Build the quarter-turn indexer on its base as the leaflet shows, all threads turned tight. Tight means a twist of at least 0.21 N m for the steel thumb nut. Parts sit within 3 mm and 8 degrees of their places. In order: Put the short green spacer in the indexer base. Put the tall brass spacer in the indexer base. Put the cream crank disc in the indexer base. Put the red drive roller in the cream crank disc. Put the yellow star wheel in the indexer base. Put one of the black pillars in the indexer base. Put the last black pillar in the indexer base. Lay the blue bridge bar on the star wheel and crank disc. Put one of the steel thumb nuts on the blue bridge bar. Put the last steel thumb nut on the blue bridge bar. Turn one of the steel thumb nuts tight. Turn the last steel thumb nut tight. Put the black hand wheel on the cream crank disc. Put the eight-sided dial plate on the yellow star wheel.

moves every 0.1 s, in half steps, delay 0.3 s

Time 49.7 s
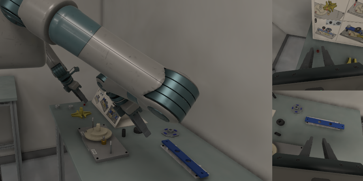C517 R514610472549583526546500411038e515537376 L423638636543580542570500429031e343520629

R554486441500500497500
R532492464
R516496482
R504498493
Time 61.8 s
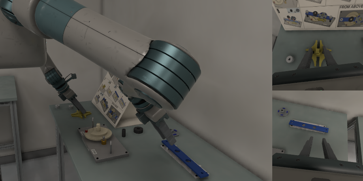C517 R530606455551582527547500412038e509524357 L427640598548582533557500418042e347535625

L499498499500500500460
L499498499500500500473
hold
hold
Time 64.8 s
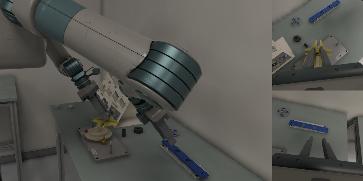C517 R530606454551582527547500412038e509524357 L470617512556582492485500401021e405575597

L496532498
L499516501
L499506501
hold
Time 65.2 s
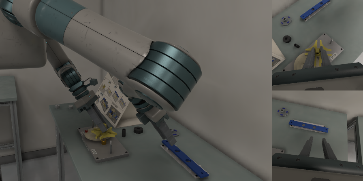C517 R530606455551582527547500412038e509524357 L469625507556582489481500402021e404578594

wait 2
L496500501
L494502503
L496508501
L496510501
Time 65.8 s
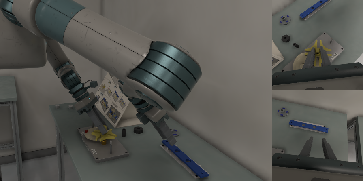C517 R530606454551582527547500412038e509524357 L469626507556582489481500402021e403578594

L497512500
L497512500
L497514500
L497514500
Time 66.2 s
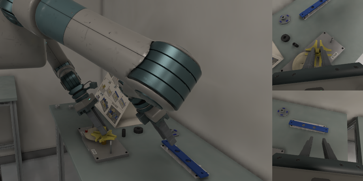C517 R530606454551582527547500412038e509524357 L469628507557582489481500402021e402578594

L497516500
L496516501
L496512501
hold
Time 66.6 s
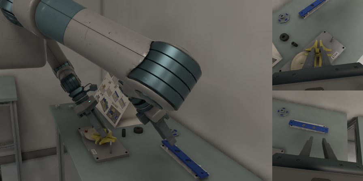C517 R530606455551582527547500412038e509524357 L469631507556582489481500402021e402578594

hold
hold
L497500500501500501517
hold
hold
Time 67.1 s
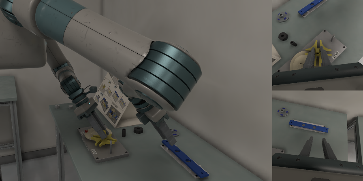C517 R530606454551582527547500412038e509524357 L469632507557582489481500402021e401579594

hold
hold
L499498501
L501486501
L504466502
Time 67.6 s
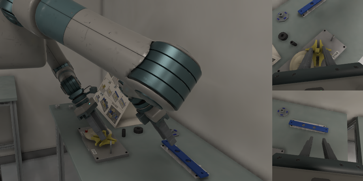C517 R530606454551582527547500412038e509524357 L469633507556582490481500402038e401579594

L525452506
L556456516499500499500
L584468534500498497500
L594482557499498496500
L582492579
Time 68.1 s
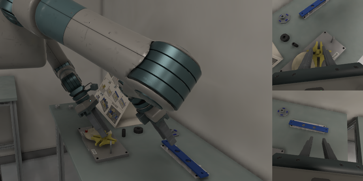C517 R530606454551582527547500412038e509524357 L472627508556582490481500402038e406577595

L555496602499500496500
L527502604
L506512594
L495522568
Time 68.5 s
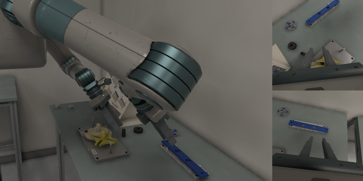C517 R531607454551582527547500412038e509524357 L487625518558581490482500402038e409568602

L495532541
L495530518
L497520506
hold
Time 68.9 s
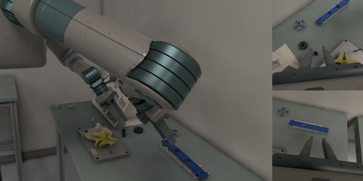C517 R530606455551582527547500412038e508524357 L489627532559580489482500402038e404563610

hold
hold
L500512500
L503524500
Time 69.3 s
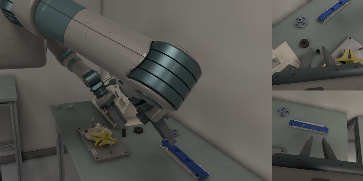C517 R530606455551582527547500412038e508524357 L489631534559580489482500402038e402563610

L504534499
L504534499
L504530499
L503522500
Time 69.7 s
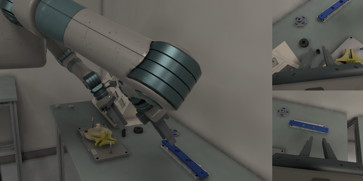C517 R530606455551582527547500412038e509524357 L489634534559580490482500402038e402564609

L500512500
hold
hold
hold
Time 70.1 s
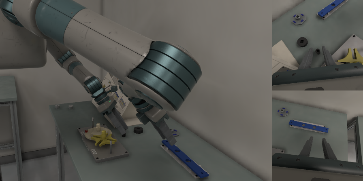C517 R530606455551582527547500412038e509524357 L490639534559580489482500402038e402565608

L499500501499500499462
hold
hold
hold
hold
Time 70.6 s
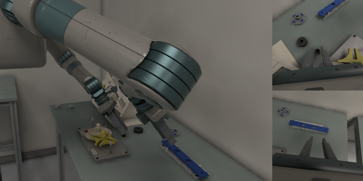C517 R530606455551582527547500412038e509524357 L490639534559580489482500402017e402566608

hold
L497478500
L497454500e504490507
L494424500
L486408502
L460410510500510500500
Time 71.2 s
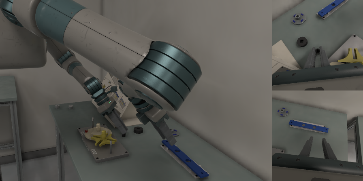C517 R530606455551582527547500412038e509524357 L490637534559580489482500402017e401565609

L434422518500520500500
L406444525500530500500
L390462529500534500500
L382474532500536500500
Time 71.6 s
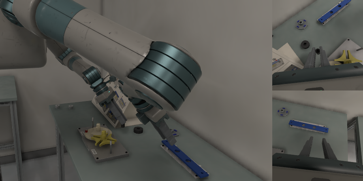C517 R530606455551582527547500412038e509524357 L488625534559580488481500402017e401561612

L382476532500536500500
L389480528500536500500
L400486525499532501500
L426504518499524501500
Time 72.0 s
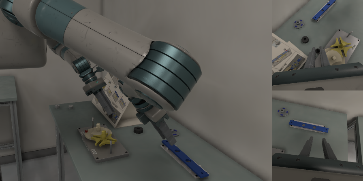C517 R530606455551582527547500412038e508524357 L471617539556580478463501407017e387548624

L452520513499514501500
L476526506
L489524502
L494516500
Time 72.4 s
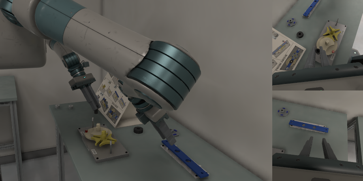C517 R530606455551582527547500412038e508524357 L454615544551580468446500416017e372534630

hold
hold
hold
hold
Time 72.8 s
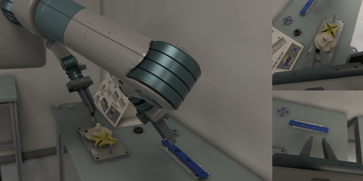C517 R530606455551582527547500412038e509524357 L451619545550580466444500417017e369534630

L500500500
L501502499
L501506499
L499512499
L499520499
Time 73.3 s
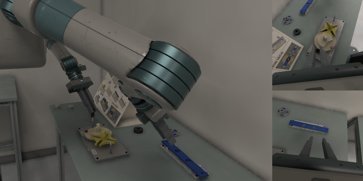C517 R530606455551582527547500412038e509524357 L451619545550580467444500417017e369534630

L497530500
L499534499
L499536499
L499538499
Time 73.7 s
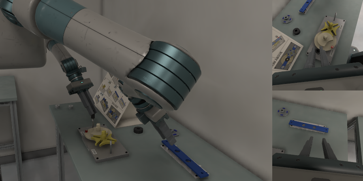C517 R530606455551582527547500412038e509524357 L451623545549580466444500417017e370536629

L499538499
L499538499
L497536500
L497528500
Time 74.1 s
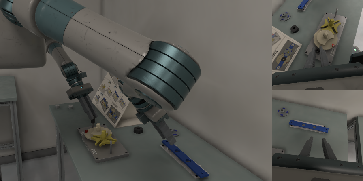C517 R530606455551582527547500412038e509524357 L451629545550580466444500417017e370539628

L497518500
L499508499
L499502499
hold
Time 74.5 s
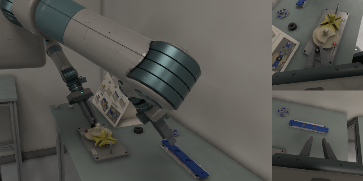C517 R530606455551582527547500412038e509524357 L451635545550580466444500417017e371542627

hold
L499500499500500500517
hold
hold
L497498500
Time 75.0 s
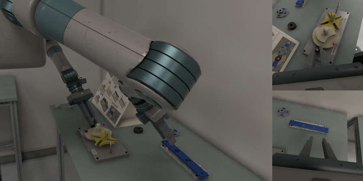C517 R530606455551582527547500412038e509524357 L451635545550580467444500417028e371542627

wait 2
L500486500
L500462500
L494440508500498500500
L484430524500492500500
L478438538500482500500
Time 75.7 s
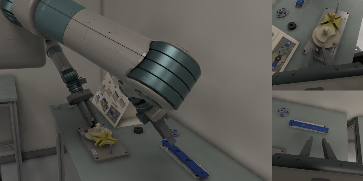C517 R530606455551582527547500412038e509524357 L451634545550580467444500417034e371541627

L474458549500470503500
L470476559498460504500
L468486568498454504500
R500500511 L464490575498452504500
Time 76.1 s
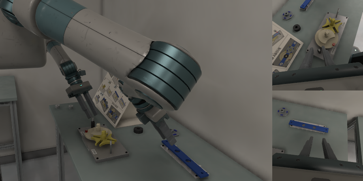C517 R530606455551582527547500412038e509524357 L449625548551580469448500415034e367535629

R500502535501498499500 L461492578498452504500
R501508565503492497500 L458492581500452506500
R500514596504484493500 L459492582500452506500
R502518619506480492500e542538592 L459492582500452506500
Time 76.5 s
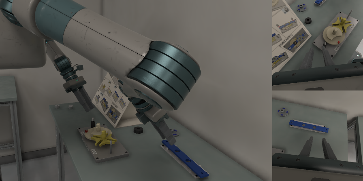C517 R530606455551582527547500412038e509525357 L444621559555582481471498404034e357530630

R502520633506478492500e542540603 L458492581501452504500
R500520637506478492500 L457492579501452504500
R499520639506478492500 L455492578501452504500
R500520637506478492500 L454490579500452506500
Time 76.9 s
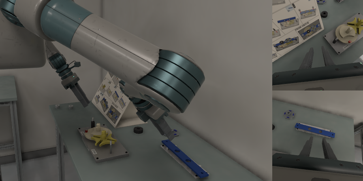C517 R531609469551580532553500415038e514530369 L437620573555583497499497400034e349524630

R500522637507478493500 L454490579498452504500
R501522639509478492500 L454490579498452504500
R500522637509478492500 L454492579500452506500
R500522637509478492500 L455490578500452506500
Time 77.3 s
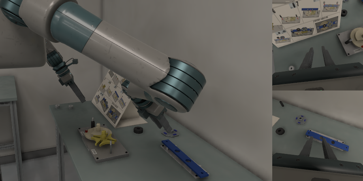C517 R531613496550576542565500424038e521539392 L429619589551585514531497405034e343515630

R500522637507478493500 L455490578500452506500
R500522637507478493500 L455490575500454506500
R500520637509478495500 L455490572501456504500
R499520636509478495500 L458492564501460504500
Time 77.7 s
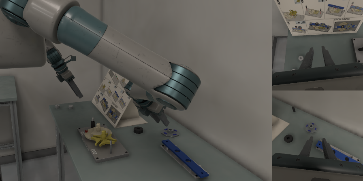C517 R532617518547572551573500432038e522543406 L422618601543587525554497416034e340510630

R500520634510478493500 L464492553501466504500
R499516610509482495500 L475494535500476503500
R499508566
L493496507501494501500
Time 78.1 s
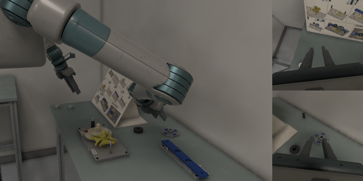C517 R532621542543568559581500442038e522546424 L415617614533588535574499433034e338505630

hold
hold
hold
hold
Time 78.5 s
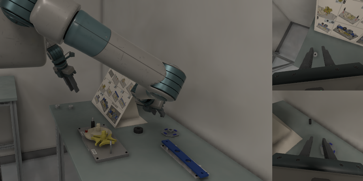C517 R532623557539565565585500448038e520548435 L412616619528588538581500441034e338503630

hold
B504502500
B514506500
B525511499
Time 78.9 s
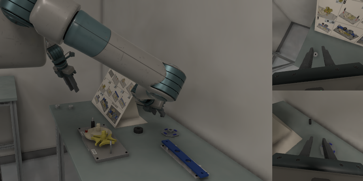C517 R532623557539565565586500448038e520548435 L412616619528588538581500441034e338503630

B529513499
B524510500
B512505500
hold
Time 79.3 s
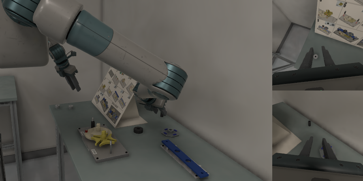C517 R535623560540565565585500448038e524548439 L415615623528588539581500441034e342504634

hold
L492492488
hold
R507508507
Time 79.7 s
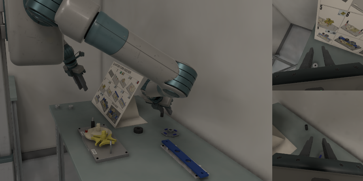C517 R542624567539566565585500448038e529548444 L422617630527589538581500441034e347503640

hold
hold
hold
R496494493
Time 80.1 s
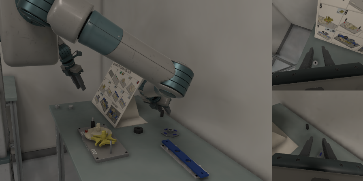C517 R541623566539565565585500448038e528548444 L421616629528588538581500441034e347504639

hold
hold
hold
R499496520501496499500
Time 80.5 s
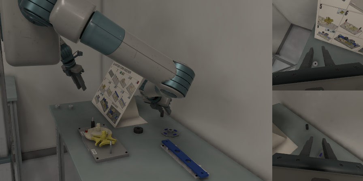C517 R541623566539565565585500448038e528548444 L421616629528588538581500441034e347503639

R499494542503494497500
R498498574506488497500
R499504595506486497500
R500512608506484497500
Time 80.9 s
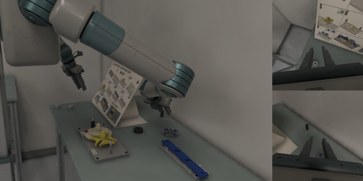C517 R541624567539565565586500448038e528548445 L421616629528588538581500441034e347504639

R501518609507482496500
R500522596507484496500
R499524581506486497500
R498522559504490499500
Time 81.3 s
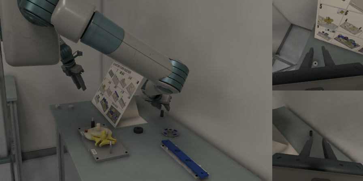C517 R541625584534562571590500456038e524548461 L421616629528588538581500441034e347504639

R499518542504494499500
R498510524
R498504510501498499500
hold
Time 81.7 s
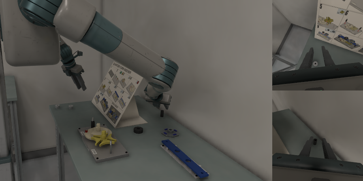C517 R541629598529559575593500464038e518550473 L421616629528588538581500441034e347504639

hold
hold
hold
hold
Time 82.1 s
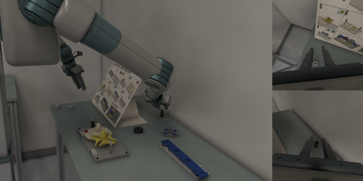C517 R541631601529559576594500465038e517551474 L421616629528588538581500441034e347504639

R499496496
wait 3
R500510500
R500524503
R498534504
R498534504
